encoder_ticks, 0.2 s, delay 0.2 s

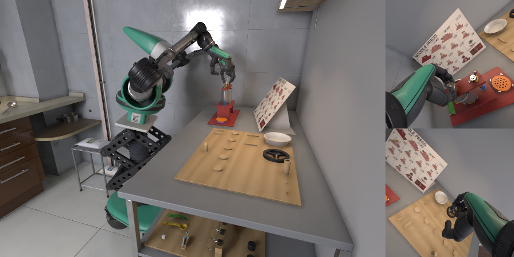R joints 151 66 -95 114 -86 90 -132, 471 -234 327, 6 0 -100, 100 1 6, 17, tips 17 24 106, 17 70 108, 6 43 74, -10 40 66, -21 39 59. L joints 147 55 -108 109 94 -71 40, 538 172 247, 0 1 -100, -97 23 0, 20, tips 15 -29 124, 24 -65 126, 7 -64 125, -10 -41 57, -21 -40 52. Torso joints 163. Base. Camera 387 -1264 447, -5 94 -35, 100 5 0
3766,2800,971,3350,1068,3076,543,17,17,24,106,17,70,108,6,43,74,-10,40,66,-21,39,59,3717,2676,817,3286,3122,1240,2508,20,15,-29,124,24,-65,126,7,-64,125,-10,-41,57,-21,-40,52,163,0,0,2048

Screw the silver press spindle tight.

3765,2800,971,3352,1067,3076,544,17,17,24,106,17,69,108,6,43,74,-10,40,66,-21,39,59,3552,2677,949,3097,3457,1214,1731,5,15,-47,118,23,-55,123,6,-54,122,-10,-42,56,-21,-41,51,163,0,0,2048
